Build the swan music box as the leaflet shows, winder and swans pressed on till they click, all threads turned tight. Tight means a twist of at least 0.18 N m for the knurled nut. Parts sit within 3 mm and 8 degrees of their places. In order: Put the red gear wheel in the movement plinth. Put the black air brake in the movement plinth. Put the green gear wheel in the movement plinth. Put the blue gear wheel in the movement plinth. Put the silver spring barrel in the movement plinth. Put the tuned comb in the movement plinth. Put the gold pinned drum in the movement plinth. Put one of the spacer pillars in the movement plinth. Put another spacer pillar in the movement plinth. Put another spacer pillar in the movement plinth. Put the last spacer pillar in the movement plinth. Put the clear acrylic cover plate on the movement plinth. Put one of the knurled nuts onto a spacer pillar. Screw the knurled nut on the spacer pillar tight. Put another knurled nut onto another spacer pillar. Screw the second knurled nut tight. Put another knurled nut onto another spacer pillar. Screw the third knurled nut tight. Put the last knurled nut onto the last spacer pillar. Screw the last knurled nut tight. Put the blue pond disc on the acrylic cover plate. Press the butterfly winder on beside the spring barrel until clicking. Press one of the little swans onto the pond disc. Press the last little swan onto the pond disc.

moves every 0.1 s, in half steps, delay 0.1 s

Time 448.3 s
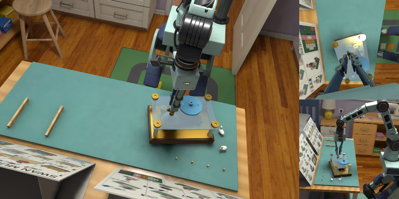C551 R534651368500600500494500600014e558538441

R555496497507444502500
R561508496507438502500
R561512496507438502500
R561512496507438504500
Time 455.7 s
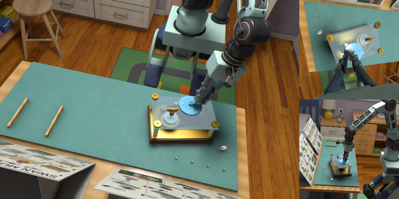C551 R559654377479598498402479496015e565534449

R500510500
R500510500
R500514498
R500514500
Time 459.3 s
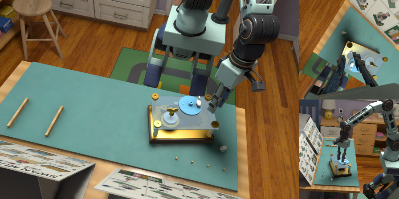C551 R568647365496600497428495431030e561535446

R530514464510434491500
R530514462511434493500
R530514462513434495500
R529514464514434497500
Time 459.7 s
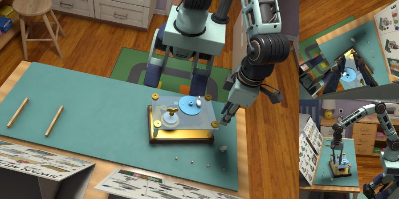C551 R575650357502600506470506405030e559542433

R530516462514434499500
R529528464513438501500
R525542467511444502500
R519556477509460502500
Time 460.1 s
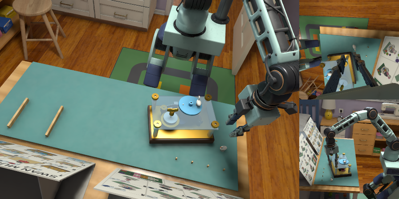C551 R581655349497598517518517403030e560554418

R513562487504476501500
R504552493500488500500
R501532496498496500500
R500518500
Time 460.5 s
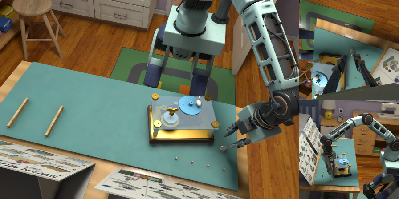C551 R583667346493598520534521408030e562564409

R500508500
hold
R500502500
hold
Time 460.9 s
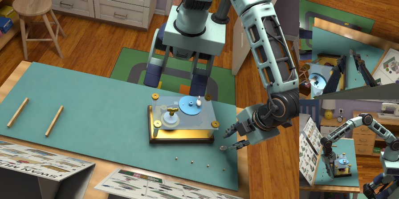C551 R583668346493598519534520408030e563565409

hold
hold
R499514502500502500500
R497528503502504500500
R499536502502504501500
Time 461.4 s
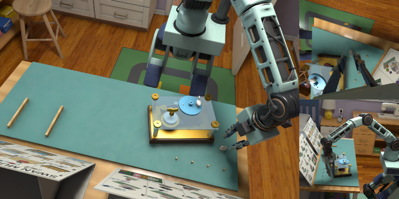C551 R583669346493598519534520408030e563565409

R500534500500504500500
R500532502
R498532500
R500526500
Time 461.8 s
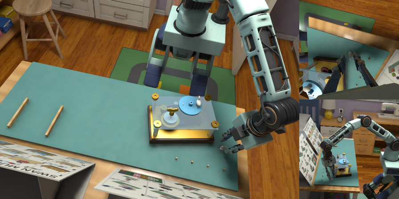C551 R583677346493598520531521407030e563568406

R500518500
R500508500
R500504500
R500502500
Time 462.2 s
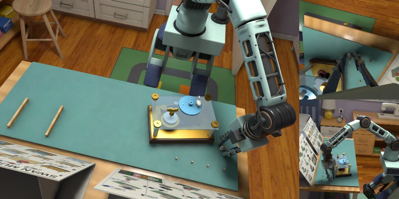C551 R583681346494598520531521407030e563570405

R500502500500500500470
R500500500
hold
hold
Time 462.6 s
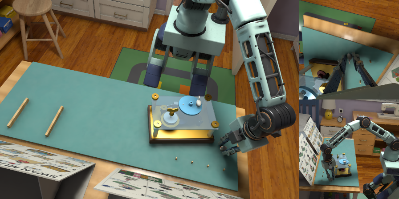C551 R583681346493598520531521407018e563570405

hold
hold
hold
hold
R500480500
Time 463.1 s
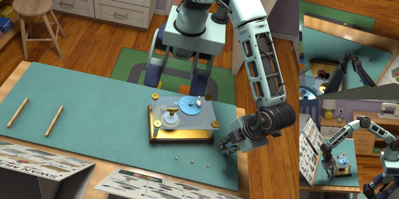C551 R583681346494598520531521407015e563570405

R500456500
R500438500
R500432500500502500500
R497432503502506501500
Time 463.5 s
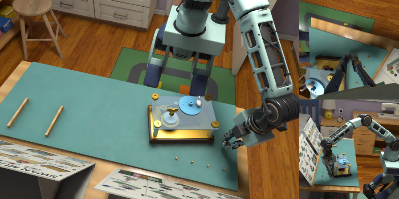C551 R583673346494598520531521407015e562567408

R491432506502510501500
R486432510500516500500
R479434515500526500500
R467442526502544500500
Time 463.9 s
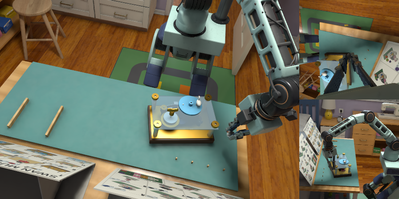C551 R581656348495598520522520405015e561560413

R458452533502558500500
R451466536502564500500
R452480538502564500500
R450490539502566500500
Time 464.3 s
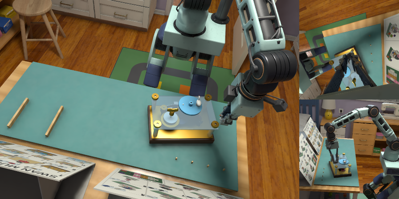C551 R571647355505598520479521405015e556551422

R449492537500566502500
R451492536500564502500
R454490538500564500500
R449490537502566500500
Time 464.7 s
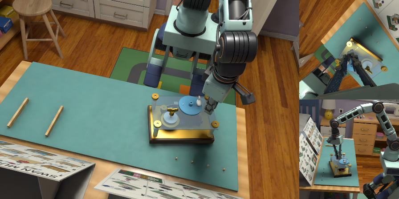C551 R561645364513598516435521427015e552543432

R449490537502564500500
R451492536500564500500
R452494538500564502500
R456504533502558501500
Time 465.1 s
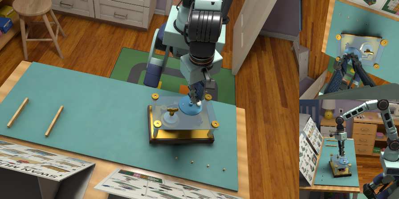C551 R550643372520598507408521466015e550537443

R461518528502548500500
R477526516500530500500
R491526506
R498518500500502502500
